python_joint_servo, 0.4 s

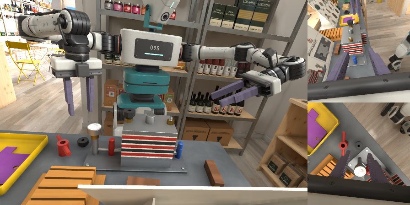R joints 103 60 -93 102 98 -97 15, 452 -315 1012, 0 0 -100, -46 89 0, 48. L joints 103 42 -109 62 -16 81 -90, 542 140 1095, -15 -85 -50, -98 18 0, 56. Torso joints 371. Base. Camera 955 -231 1265, -87 29 -39, 26 96 12
right.servo_j([1.797, 1.046, -1.624, 1.773, 1.712, -1.692, 0.256])
right.gripper.move(0.048)
left.servo_j([1.797, 0.725, -1.907, 1.074, -0.280, 1.415, -1.579])
left.gripper.move(0.056)
torso.move(0.371)
base.move(0.000, 0.000, 0.000)

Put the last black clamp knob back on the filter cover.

right.servo_j([1.729, 1.064, -1.624, 1.801, 1.660, -1.634, -0.046])
left.servo_j([1.797, 0.726, -1.907, 1.075, -0.280, 1.415, -1.578])
